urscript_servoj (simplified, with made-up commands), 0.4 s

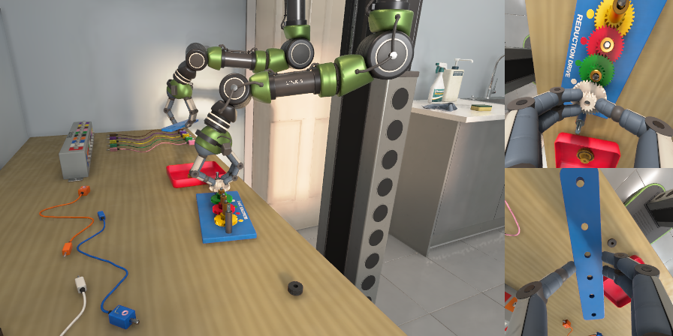R joints 12 -13 106 -19 -59 -150, 426 -326 142, -2 1 -100, -79 61 2, 33, tips 0 -26 145, 12 25 147, -12 25 146. L joints -24 -7 89 -17 -52 -148, 420 88 63, -11 0 -99, 99 1 -11, 16, tips 0 17 129, 12 -16 130, -12 -17 131. Torso joints 835. Base. Camera 649 807 374, -38 -86 -33, -92 40 2
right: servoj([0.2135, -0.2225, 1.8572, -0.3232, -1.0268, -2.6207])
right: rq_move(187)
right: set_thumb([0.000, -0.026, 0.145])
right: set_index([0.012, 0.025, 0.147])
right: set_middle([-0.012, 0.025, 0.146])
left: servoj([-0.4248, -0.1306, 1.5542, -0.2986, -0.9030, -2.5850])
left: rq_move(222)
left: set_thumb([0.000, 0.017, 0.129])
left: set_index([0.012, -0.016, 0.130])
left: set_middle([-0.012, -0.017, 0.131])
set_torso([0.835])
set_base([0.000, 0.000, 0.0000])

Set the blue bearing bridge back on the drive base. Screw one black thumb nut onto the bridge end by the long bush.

right: servoj([-0.1625, -0.2357, 1.8499, -0.4757, -1.1178, -2.3396])
right: rq_move(218)
right: set_thumb([0.000, -0.006, 0.138])
right: set_index([0.012, 0.007, 0.141])
right: set_middle([-0.012, 0.009, 0.141])
left: servoj([-0.2545, -0.2307, 1.7823, -0.2827, -0.9993, -2.6267])
left: rq_move(161)
left: set_thumb([0.000, 0.032, 0.130])
left: set_index([0.012, -0.032, 0.131])
left: set_middle([-0.012, -0.032, 0.131])
set_base([0.000, 0.000, -0.0001])
